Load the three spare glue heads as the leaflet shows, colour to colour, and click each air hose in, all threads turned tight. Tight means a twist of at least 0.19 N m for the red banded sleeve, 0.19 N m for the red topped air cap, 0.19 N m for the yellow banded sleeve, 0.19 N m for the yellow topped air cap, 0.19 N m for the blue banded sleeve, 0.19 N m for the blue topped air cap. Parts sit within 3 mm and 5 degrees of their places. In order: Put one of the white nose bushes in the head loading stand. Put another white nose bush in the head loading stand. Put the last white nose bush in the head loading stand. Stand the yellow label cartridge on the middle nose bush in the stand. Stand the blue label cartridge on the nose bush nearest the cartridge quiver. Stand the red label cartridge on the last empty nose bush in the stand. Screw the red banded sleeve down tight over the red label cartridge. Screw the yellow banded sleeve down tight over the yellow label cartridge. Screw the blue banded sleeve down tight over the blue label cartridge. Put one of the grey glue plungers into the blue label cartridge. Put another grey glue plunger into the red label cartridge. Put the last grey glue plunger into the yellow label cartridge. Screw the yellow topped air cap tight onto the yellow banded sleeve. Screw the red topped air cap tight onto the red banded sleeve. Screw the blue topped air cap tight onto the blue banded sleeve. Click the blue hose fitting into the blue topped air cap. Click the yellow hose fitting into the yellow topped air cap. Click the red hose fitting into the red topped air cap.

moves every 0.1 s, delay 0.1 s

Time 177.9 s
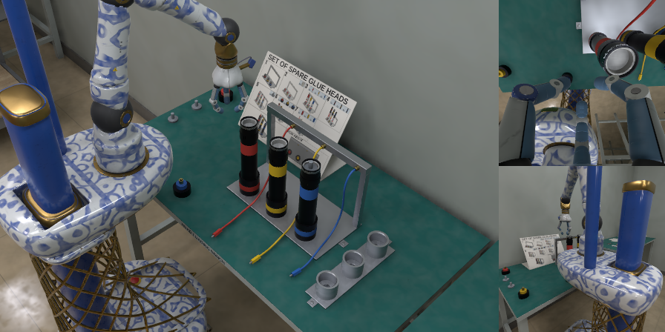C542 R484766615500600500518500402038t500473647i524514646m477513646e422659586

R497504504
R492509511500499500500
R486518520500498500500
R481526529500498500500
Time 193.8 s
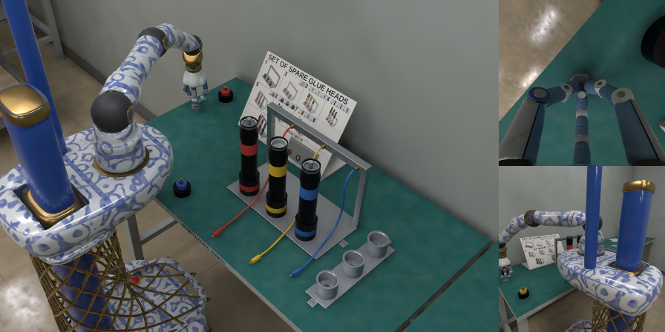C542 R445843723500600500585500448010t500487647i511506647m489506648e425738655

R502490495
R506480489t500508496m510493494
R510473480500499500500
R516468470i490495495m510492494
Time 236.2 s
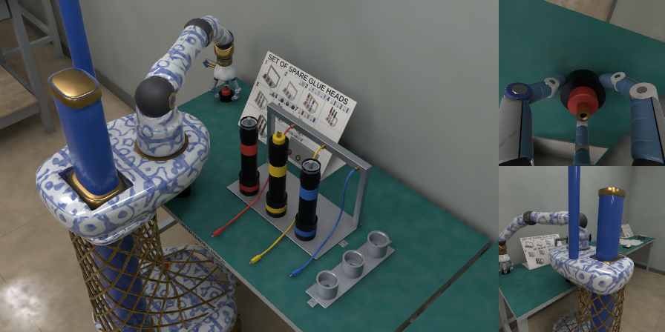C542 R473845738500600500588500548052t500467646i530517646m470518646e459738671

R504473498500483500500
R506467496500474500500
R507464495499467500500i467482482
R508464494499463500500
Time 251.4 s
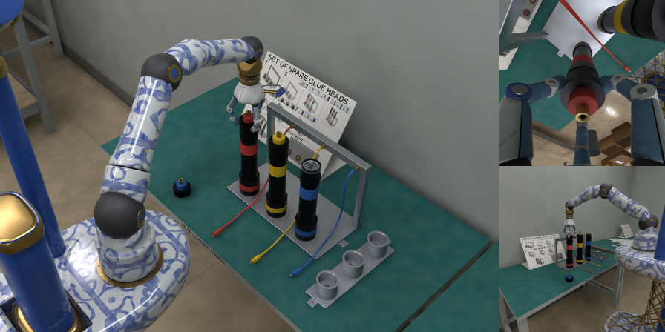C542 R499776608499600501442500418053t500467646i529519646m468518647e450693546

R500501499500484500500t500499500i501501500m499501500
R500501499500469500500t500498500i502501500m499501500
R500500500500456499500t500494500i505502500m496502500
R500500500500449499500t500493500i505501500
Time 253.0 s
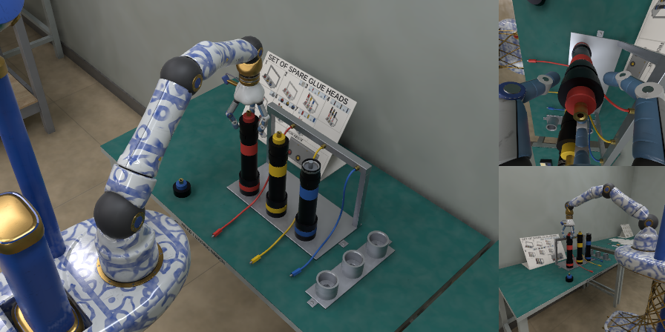C542 R499776608500600501589500546068t500458646i536521646m464521647e462690538

R500500500500445500500
R500500499500445500500
R500500500500445500500
R500500500500446500500
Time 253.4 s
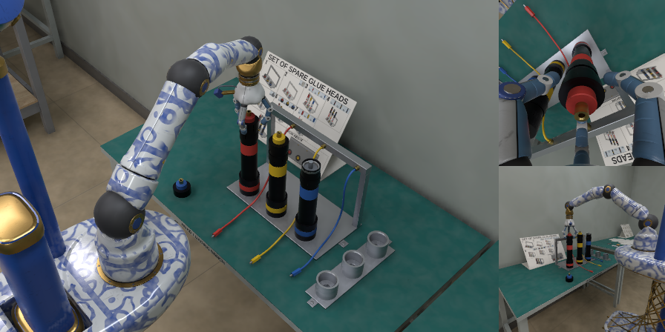C542 R499776608500600501526499597068t500458646i536521646m464521647e466691536

R500500500500445500500
R500500500500445500500
R500500500500444500500
R500499500500445500500
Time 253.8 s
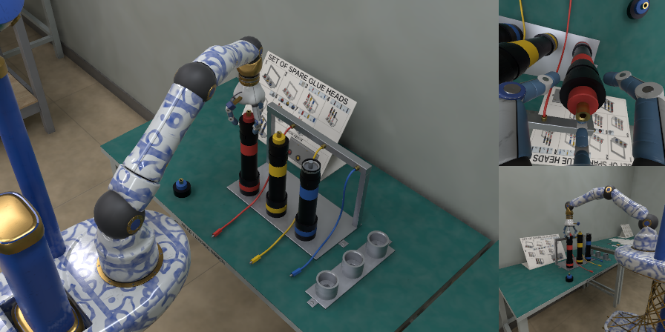C542 R499776608500600501448499585068t500458646i536521646m464521647e471692534

R499499500500445500500
R499500500500445500500
R500500499500445500500
R500500500500445500500
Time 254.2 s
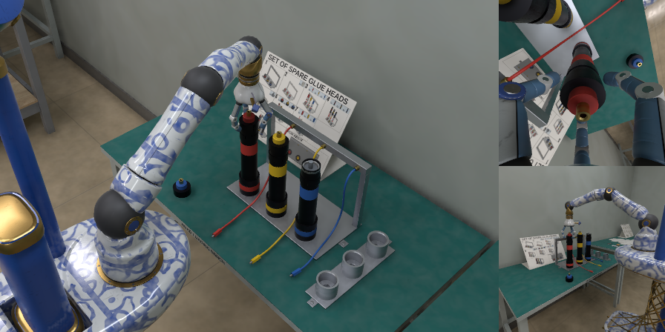C542 R499776608500600501402500520068t500458646i536521646m464521647e475693532

R500500500500444500500
R500500500500445500500
R500500500500452500500
R500499500500461500500
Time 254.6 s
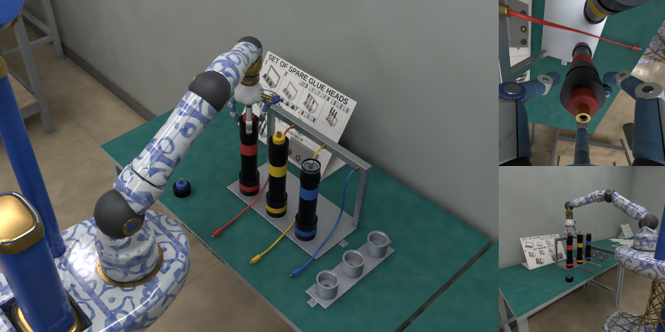C542 R499776608500600501419500442068t500458646i536521646m464521647e479695530

R500500500500477500500
R500500500500492500500
hold
hold
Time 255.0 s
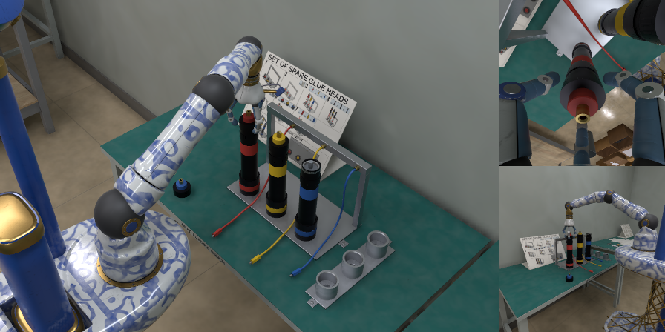C542 R499776608500600500446500416068t500458646i536521646m464521647e480697530

Rt500502500i498499500m503498499
Rt500505500i496498500m505497499
Rm504497500
Rt500505500i496498500m504498500
Rt500505500i496498500m504498500
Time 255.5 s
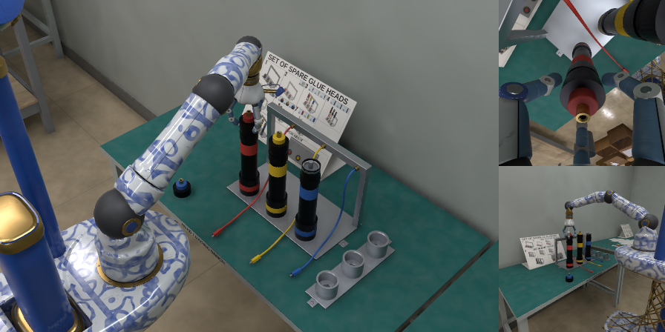C542 R499776608500600500445500416060t500462646i533519646m467519646e480697530

Ri496498500m499500500
Rt500501500i501500500m499500500
Rt500509497i488493496m513492496
Rt500519493i476486490m527485489
Rt500527489i467480483m535480482
R500500500500501500500
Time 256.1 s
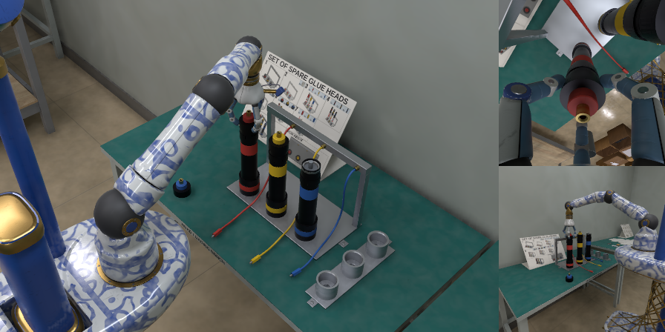C542 R499776608500600500445500416054t500466646i530518646m469518646e480697530

R500500500500506500500m533481483
R500500500500512500500i468482484
R500500500500523500500
R500500500500533500500
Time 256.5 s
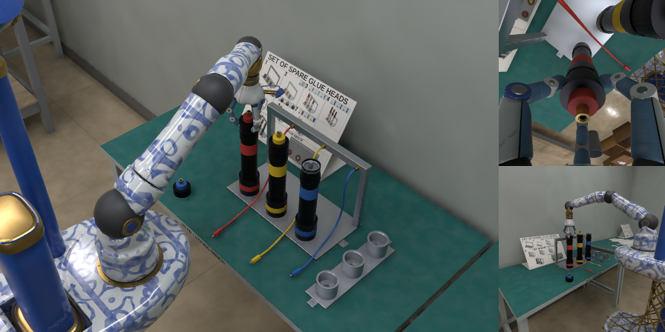C542 R499776608500600500438500422052t500467646i530517646m470518646e480696530

R500500500500543500500
R500500500500549500500
R500500500500552500500
R500500500500553500500
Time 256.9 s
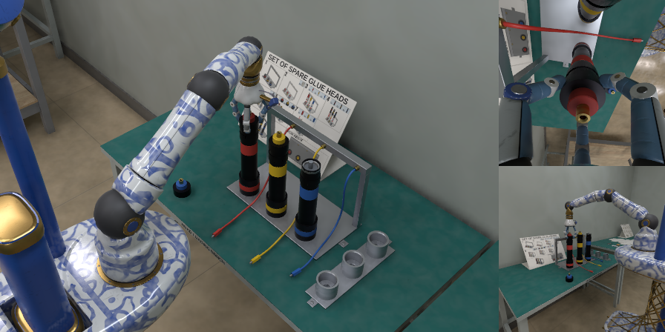C542 R499777608499600501404500470052t500467646i530517646m470518646e477694531

R500500500500553500500
R500500500500553500500i467484483m531480483
R500500500500553500500
R500500500500553500500
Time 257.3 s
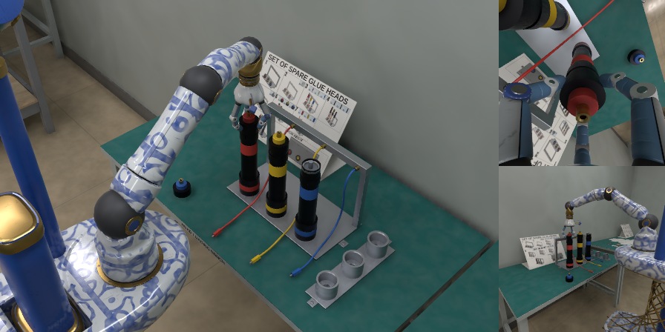C542 R499777608500600501411499546052t500467646i530517646m471518646e473692533

R501500501500553500500
R501500501500553500500
R501499501500554500500
R501499501500553500500
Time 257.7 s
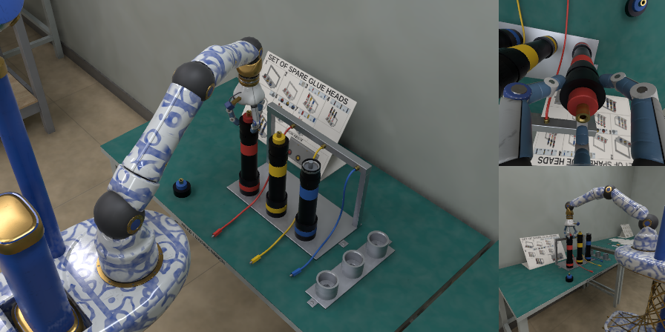C542 R498777608500600501471499596052t500467646i530517646m470518646e469691535

R501499501500553500500
R501499501500553500500
R502499501500552500500
R502499500500552500500
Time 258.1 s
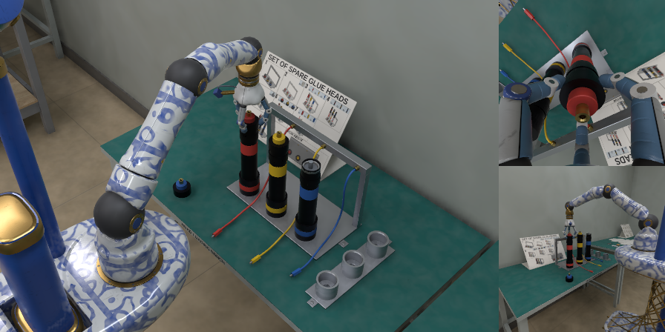C542 R498777608499600501539499592052t500467646i530517646m470518646e465690537

R502499500500553500500
R502499500500553500500
R502499500500553500500
R502499500499553500500
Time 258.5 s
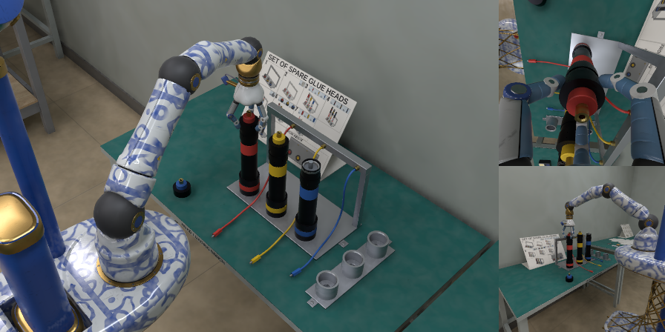C542 R498777608499600501592500538052t500466646i530517646m470517646e461690539

R502499500499553500500
R502499499500553499500
R502499499500553499500
R502499499500553500500
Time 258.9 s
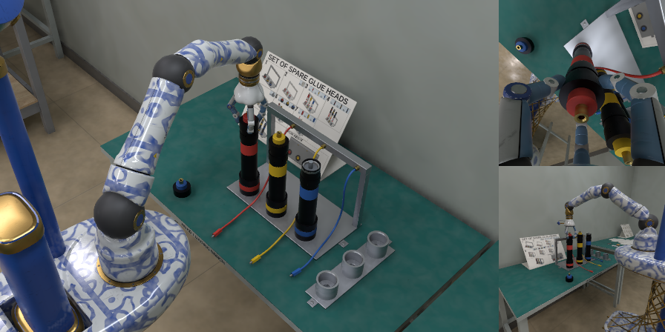C542 R498777608499600501588501452052t500466646i529517645m470517646e457691542

R502498499500553500500
R502498499499553500500
R501498499499552500500
R501498499500553500500
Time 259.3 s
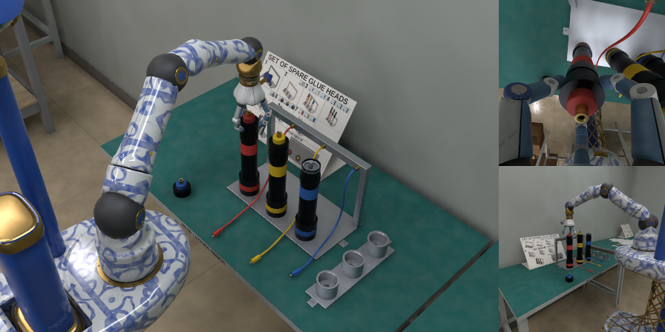C542 R498777608499600501528501404052t500467646i529517645m469517646e453692544

R501498499500553500500
R501498499499551500500
R502499498499540500500e486509510
R502499498499530500500i467486484m531478483e474521520
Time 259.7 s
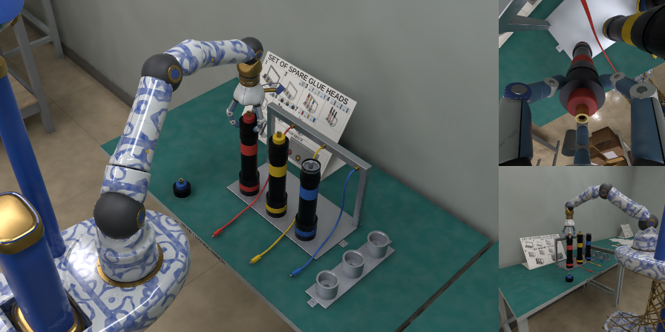C542 R498777608499600501462501408052t500467646i530516646m470518646e449694546

R502499498499525500500e466536528
R500499500500491500500i464493484m527472482e511491491
Ri463496485m525468483
hold
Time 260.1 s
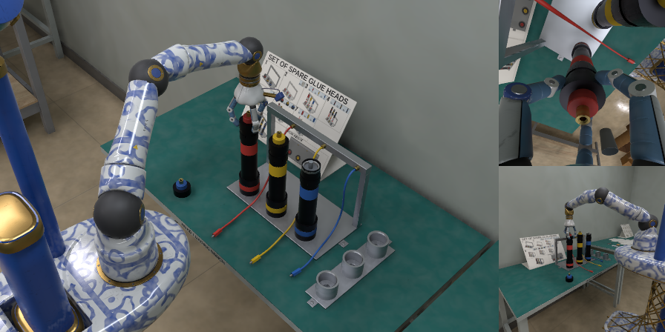C542 R498777608499600500433499426052t500467646i531511645m473524646e443699552

R498499501
R498499501500501500500i469493486m531472482
Rt500514496i483494494m519485493
R498497501t500501500i498499500m502498500
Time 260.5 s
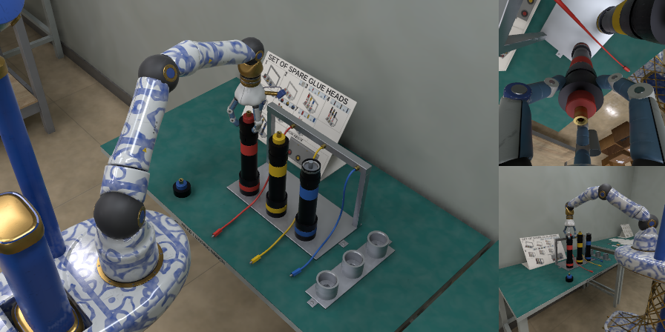C542 R499777607499600501442500419052t500467646i527514645m468521646e447695548

R498496501t500499500i500501500m499500500
R498496501t500499500i500501500m498500500
R498495501t500499499i500501499m498500499
R499492500t500498500i500501499m498501500
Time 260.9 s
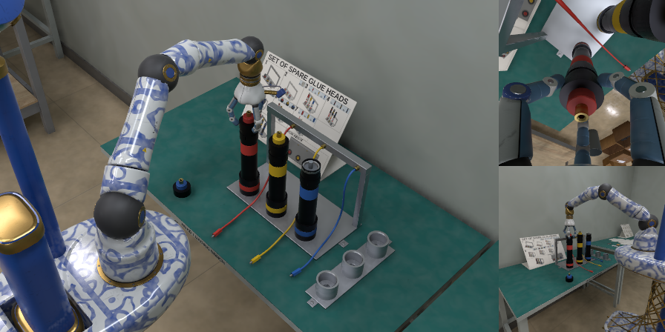C542 R499776608499600501441500419057t500465646i531516646m467522647e447695548

R499486500t500491500i507506499m493503500
R498478499500499500500t500486501i514510500m489505501
R494475498500494500500t500484500i517511500m487506500
R487475497500488500500i511507501m492504500
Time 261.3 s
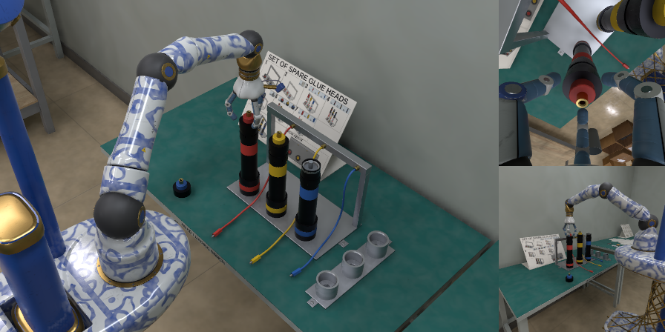C542 R498770608499600501442500419072t500457646i537521646m461524647e447693546

R479481496500480500500t500495500i504503500m497501499
R470491495500472500500
R465501494500466500500
R463510494500463500500
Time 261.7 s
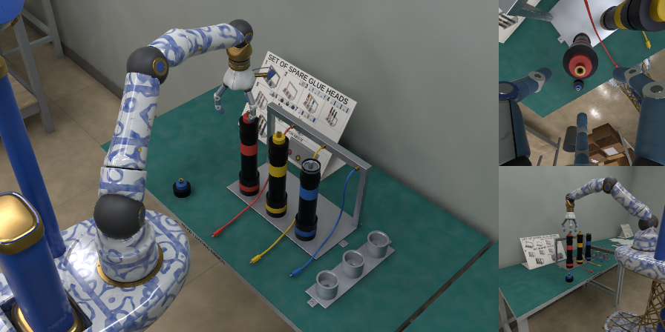C542 R490763606499600501467501406092t500446646i547527646m454527646e442685542

R465516495499462500500
R466520496499461500500
R469524498500461500500
R472528499500461500500
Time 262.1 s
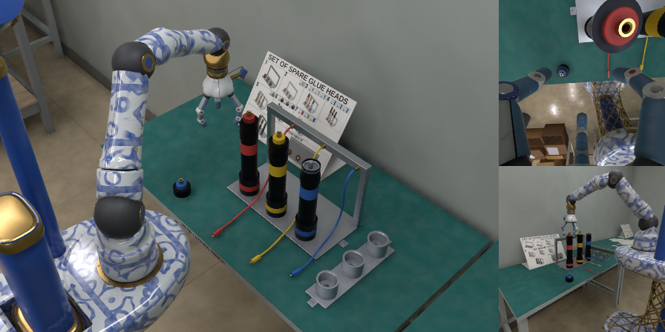C542 R474769604499600500522500403091t500446646i547527646m454527646e436680537

R475532500500462500500
R477534502500463500500
R478537503501462500500
R480538503501462500500
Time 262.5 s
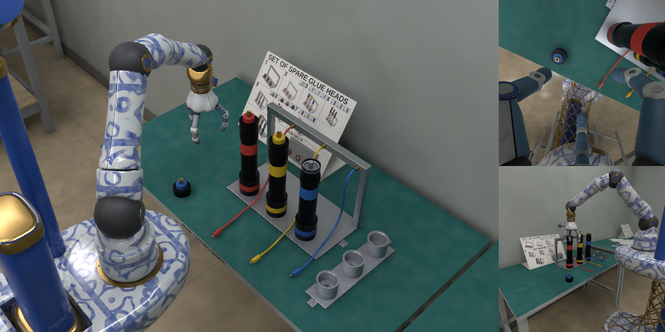C542 R464780603500600500567500425091t500446646i547527646m454527646e434680538

R482538503500463500500
R483538503500463500500
R483539503500462501500
R483539503500462501500
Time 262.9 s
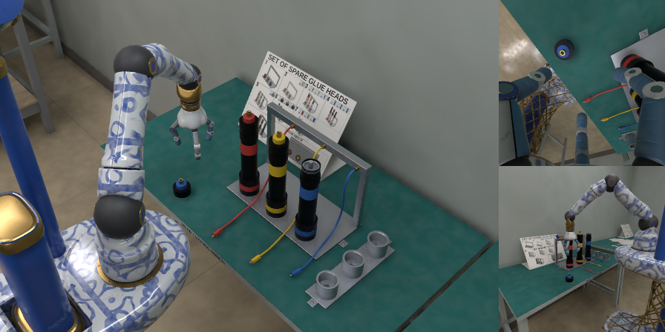C542 R456797605500600500596500473092t500446646i547527646m454527646e436686543

R483538503501462500500
R482537503501462500500
R483535502501463500500
R485532502500467500500
